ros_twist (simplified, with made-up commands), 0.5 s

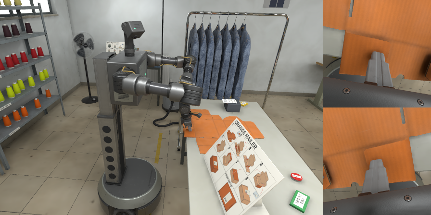R 471 -75 29, 25 21 -95, 6 -98 -21, 0. L 460 64 28, 27 -17 -95, 7 -98 20, 0. Base. Camera 377 -1264 795, -8 89 -45, 99 10 2

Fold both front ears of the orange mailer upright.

right_twist: {linear: {x: 0.002, y: 0.008, z: 0.077}, angular: {x: 0.04, y: 0.00, z: 0.01}}
right_gripper: {position: 0.000}
left_twist: {linear: {x: 0.003, y: -0.008, z: 0.076}, angular: {x: -0.03, y: 0.00, z: 0.00}}
left_gripper: {position: 0.000}
cmd_vel: {linear: {x: 0.000, y: 0.000}, angular: {z: 0.000}}
